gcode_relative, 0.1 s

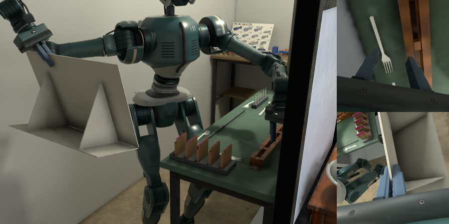R 259 -557 392, 37 46 -81, 48 -84 -26, 3. L 572 177 75, 12 -4 -99, -99 -8 -12, 51. Base. Camera 1429 -716 623, -84 42 -34, 45 89 -1

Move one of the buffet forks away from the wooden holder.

T1 G91 G1 X0.0 Y0.0 Z0.0 A0.0 B0.0 C0.0 S0.0
T2 G91 G1 X2.7 Y0.9 Z-2.5 A-0.6 B0.2 C3.6 S50.7
